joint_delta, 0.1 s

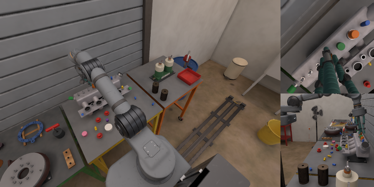R joints -2 -1 64 45 -28 69 -13, 783 -12 1026, 21 -13 -97, 0 -99 13, 27. Torso joints 885. Base. Camera -1 121 1716, 52 -40 -76, -61 -79 0

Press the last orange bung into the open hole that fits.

R500500523481500501500474 B500500500
